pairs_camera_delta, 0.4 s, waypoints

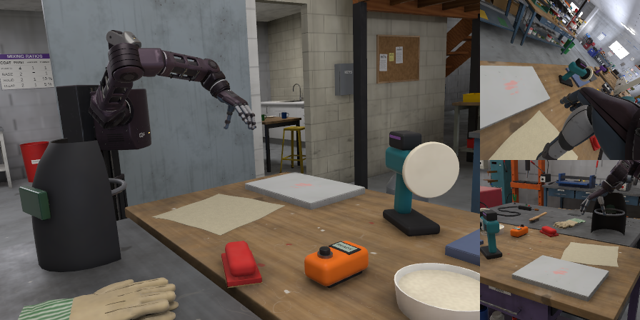R -2 -107 1219, 7 98 18, 85 3 -52, 81, tips 13 -10 103, 18 89 104, 3 90 105, -11 90 102, -24 88 86. Camera 363, -6 -98 -18

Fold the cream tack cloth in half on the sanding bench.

position x=-35 y=+58 z=-130 rotation rx=+1.5 ry=+29.1 rz=+5.4
